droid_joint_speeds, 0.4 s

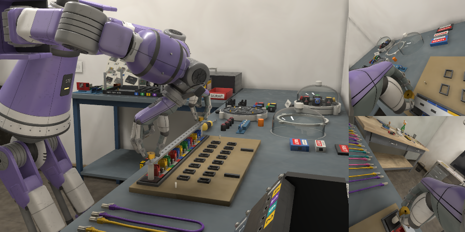R joints 112 33 -112 85 104 -106 -160, 434 -225 95, -1 -5 -100, -85 -52 3, 16, tips 15 30 125, 24 61 126, 6 61 125, -10 43 56. L joints 97 51 -99 126 39 -104 130, 437 224 93, 6 2 -100, -61 -79 -5, 16, tips 16 -30 124, 25 -61 125, 7 -61 125, -10 -43 56. Torso joints 471. Base. Camera 797 -1075 384, -32 92 -21, 94 33 0

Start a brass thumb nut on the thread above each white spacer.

[-0.04, -0.02, 0.02, -0.10, 0.04, -0.03, -0.11, 0.99, 0.000, 0.000, 0.000, 0.000, 0.000, 0.000, 0.000, 0.000, 0.000, 0.000, 0.000, 0.000, -0.01, -0.07, -0.02, -0.05, 0.03, -0.07, -0.03, 0.99, 0.000, 0.000, 0.000, 0.000, 0.000, 0.000, 0.000, 0.000, 0.000, 0.000, 0.000, 0.000, 0.000, 0.000, 0.000, 0.000]
